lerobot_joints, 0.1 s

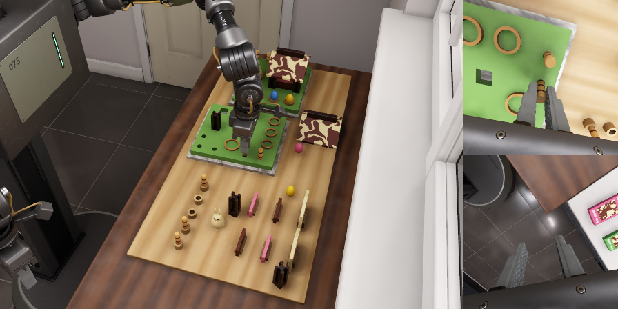R joints 144 67 -130 139 -83 21 -94, 339 -415 210, 0 0 -100, 94 -34 0, 40. L joints 103 15 -121 80 -64 17 -20, 595 171 76, 0 0 -100, 7 -100 0, 12. Torso joints 747. Camera 857 -702 1006, -22 65 -73, 94 33 0
{"right_j1.pos": 143.5, "right_j2.pos": 67.0, "right_j3.pos": -129.8, "right_j4.pos": 139.1, "right_j5.pos": -83.1, "right_j6.pos": 20.5, "right_j7.pos": -93.5, "right_grip.pos": 36, "left_j1.pos": 102.6, "left_j2.pos": 14.6, "left_j3.pos": -121.3, "left_j4.pos": 80.3, "left_j5.pos": -64.1, "left_j6.pos": 16.9, "left_j7.pos": -20.1, "left_grip.pos": 11, "t1.pos": 746.6}

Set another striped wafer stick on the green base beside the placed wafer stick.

{"right_j1.pos": 143.5, "right_j2.pos": 67.0, "right_j3.pos": -129.8, "right_j4.pos": 139.1, "right_j5.pos": -83.1, "right_j6.pos": 20.5, "right_j7.pos": -93.5, "right_grip.pos": 36, "left_j1.pos": 101.8, "left_j2.pos": 14.5, "left_j3.pos": -121.5, "left_j4.pos": 79.9, "left_j5.pos": -63.6, "left_j6.pos": 16.3, "left_j7.pos": -20.2, "left_grip.pos": 10, "t1.pos": 746.6}
